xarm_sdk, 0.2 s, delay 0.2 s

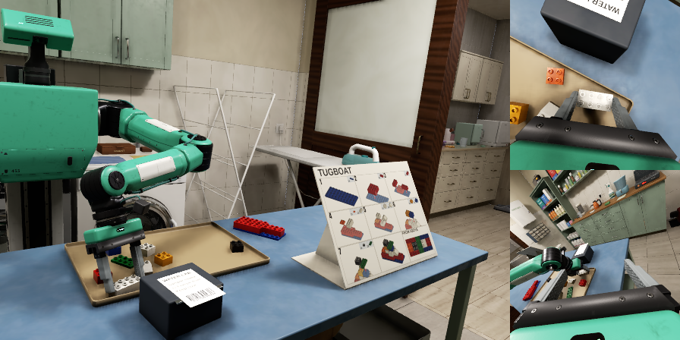R 569 -210 227, 83 48 -27, 39 -86 -33, 110. L 720 58 27, 36 11 -93, 29 -96 0, 64. Base. Camera 1438 -189 431, -77 61 -20, 61 79 8
right.set_servo_cartesian([569.4, -210.0, 227.2, -128.9, -64.9, -23.7])
right.set_gripper_position(850)
left.set_servo_cartesian([720.2, 58.2, 27.1, -179.8, -22.2, 16.5])
left.set_gripper_position(493)
base.move(0.0, 0.0, 0.0)

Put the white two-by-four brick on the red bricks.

right.set_servo_cartesian([569.4, -210.2, 227.1, -129.0, -64.9, -23.7])
left.set_servo_cartesian([720.0, 58.3, 33.0, -179.7, -22.1, 16.5])
left.set_gripper_position(407)
base.move(-0.1, 0.0, 0.0)
